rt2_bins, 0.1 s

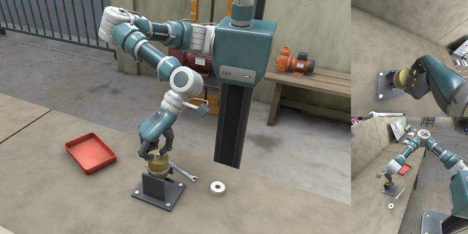R 571 -100 135, 1 2 -100, 80 -60 0, 6, tips 17 32 106, 18 63 108, 7 43 70, -10 41 61, -22 40 55. Camera 1126 169 686, -77 -30 -56, -37 93 1

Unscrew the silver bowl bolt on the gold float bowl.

0 127 129 128 129 128 87 237 128 128 128 128 128 128 128 128 128 128 128 129 128 128 129
